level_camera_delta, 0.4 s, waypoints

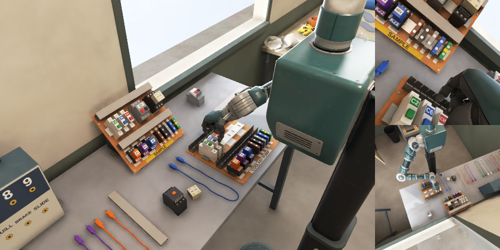R 78 789 852, -3 100 0, -76 -2 65, 31, tips 15 14 124, 15 78 126, 6 43 70, -10 41 61, -22 40 55. Base. Camera 883, -2 65 76, 100 3 0

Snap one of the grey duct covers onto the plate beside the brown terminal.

R500500499500500500522t500484501i504517501m499516536r500500503l500499501 B500500500
